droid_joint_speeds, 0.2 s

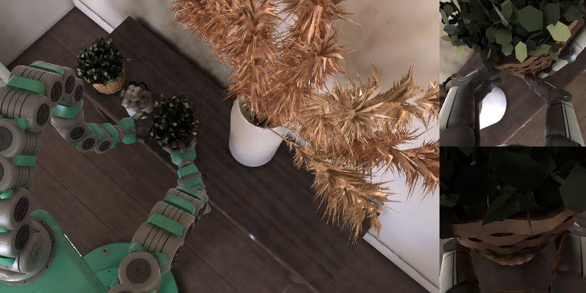R joints -35 34 6 18 137 23 -82, 639 306 54, 40 86 -31, 91 -42 0, 122, tips 0 -74 145, 12 67 147, -12 63 147. L joints 37 25 -1 32 -35 -24 35, 582 380 94, 78 -11 -62, -48 -73 -48, 38, tips 0 27 146, 12 -28 147, -12 -26 147. Camera 390 -175 1591, 21 21 -96, 75 -66 2

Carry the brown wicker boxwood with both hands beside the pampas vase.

[-0.02, 0.00, 0.01, 0.00, 0.00, 0.00, 0.00, 0.15, 0.000, 0.000, 0.000, 0.000, 0.000, 0.000, 0.000, 0.000, 0.000, -0.01, 0.00, 0.00, 0.00, 0.00, 0.00, 0.00, 0.72, 0.000, 0.000, 0.000, 0.000, 0.000, 0.000, 0.000, 0.000, 0.000]
